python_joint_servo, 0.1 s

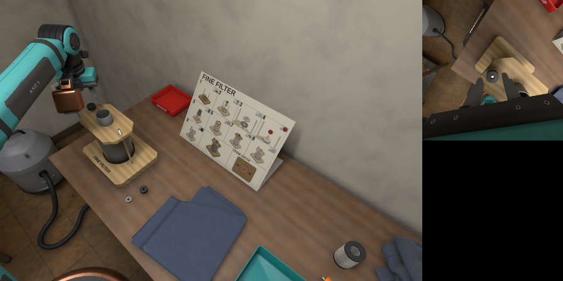R joints -26 4 84 0 93 164, 629 274 1075, 0 0 -100, 67 -74 0, 40. Base. Camera 281 -432 1654, 56 33 -76, 52 -85 1
arm.servo_j([-0.450, 0.063, 1.461, -0.002, 1.617, 2.858])
arm.gripper.move(0.040)
base.move(0.000, 0.000, 0.000)

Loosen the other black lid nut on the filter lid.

arm.servo_j([-0.450, 0.057, 1.506, -0.002, 1.577, 2.857])
